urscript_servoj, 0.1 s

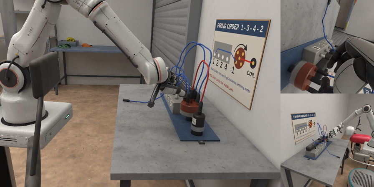R joints 2 25 109 63 71 134, 692 200 154, 78 43 -45, -53 84 -11, 14, tips 25 42 155, 25 92 157, 9 62 105, -14 56 93, -31 56 84. Torso joints 521. Base. Camera 582 -747 474, -7 94 -33, 99 9 4
servoj([0.0333, 0.4390, 1.8967, 1.0923, 1.2406, 2.3473])
rq_move(229)
set_thumb([0.025, 0.042, 0.155])
set_index([0.025, 0.092, 0.157])
set_middle([0.009, 0.062, 0.105])
set_ring([-0.014, 0.056, 0.093])
set_little([-0.031, 0.056, 0.084])
set_torso([0.521])
set_base([0.000, 0.000, 0.0000])

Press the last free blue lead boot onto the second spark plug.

servoj([-0.0128, 0.3695, 1.9074, 0.8952, 1.2098, 2.2986])
set_thumb([0.025, 0.042, 0.154])
set_index([0.025, 0.091, 0.156])
set_ring([-0.014, 0.057, 0.094])
set_base([0.000, 0.000, -0.0001])
